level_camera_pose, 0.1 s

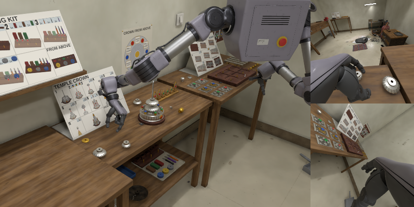R 687 700 1661, 34 92 20, 10 -25 96, 96, tips 15 -12 123, 26 105 124, 5 106 125, -16 106 122, -40 102 103. L -170 786 1266, -27 89 -37, -91 -12 39, 28, tips 15 -17 124, 23 -76 126, 5 -44 74, -11 -40 66, -27 -38 59. Base. Camera 888, 2 45 89, 100 -5 0
R672675665534592520510475596096t500500500i500500500m500500500r500500500l500500500 L457696566473589463409488539028t500500500i500500500m500500500r500500500l500500500 B500500500

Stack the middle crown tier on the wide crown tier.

L451700554465588466419490557027i500501500r500499500l500500499
